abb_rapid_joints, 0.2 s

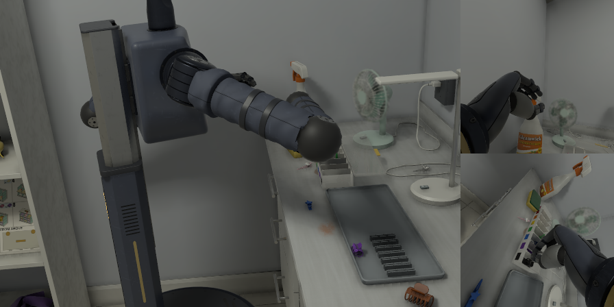R joints 66 52 -88 130 41 -53 12, 434 -94 103, 31 -11 -94, 35 94 0, 0, tips 15 41 124, 17 52 125, 6 44 65, -10 42 57, -22 41 52. L joints -50 20 8 137 24 27 27, 355 243 231, 89 -43 -13, -32 -40 -86, 15, tips 15 -32 124, 21 -62 125, 4 -62 125, -13 -62 121, -28 -64 109. Torso joints 661. Base. Camera -164 -1438 753, 23 89 -39, 96 -28 -8
T_ROB_R: MoveAbsJ [65.6,52.3,-88.3,129.8,41.3,-52.5,11.8], vmax, fine, tool0;
T_ROB_R: g_MoveTo 0.0;
T_ROB_R: Set_thumb [15.3,41.1,123.8];
T_ROB_R: Set_index [16.8,52.3,124.6];
T_ROB_R: Set_middle [6.3,44.4,65.0];
T_ROB_R: Set_ring [-10.2,42.1,57.4];
T_ROB_R: Set_little [-21.9,41.2,52.3];
T_ROB_L: MoveAbsJ [-50.0,19.8,7.8,137.0,24.4,27.4,26.8], vmax, fine, tool0;
T_ROB_L: g_MoveTo 14.6;
T_ROB_L: Set_thumb [14.6,-31.9,123.8];
T_ROB_L: Set_index [21.4,-61.5,125.3];
T_ROB_L: Set_middle [3.6,-61.7,125.2];
T_ROB_L: Set_ring [-12.6,-62.2,121.2];
T_ROB_L: Set_little [-27.6,-63.6,109.4];
Set_torso [660.7];
Set_base [0.0,0.0,0.0];

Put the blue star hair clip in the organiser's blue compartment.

T_ROB_R: MoveAbsJ [63.6,53.9,-86.8,130.9,40.0,-54.1,17.9], vmax, fine, tool0;
T_ROB_R: g_MoveTo 2.6;
T_ROB_R: Set_thumb [15.3,32.0,124.2];
T_ROB_R: Set_index [15.8,61.5,125.1];
T_ROB_R: Set_middle [6.3,42.9,69.7];
T_ROB_R: Set_ring [-10.2,40.6,63.2];
T_ROB_R: Set_little [-21.4,39.2,56.0];
T_ROB_L: MoveAbsJ [-49.9,19.9,7.9,136.9,24.5,27.4,26.9], vmax, fine, tool0;
T_ROB_L: g_MoveTo 14.7;
T_ROB_L: Set_thumb [15.2,-31.6,124.1];
T_ROB_L: Set_middle [3.7,-61.8,125.2];
T_ROB_L: Set_little [-27.5,-63.6,109.4];
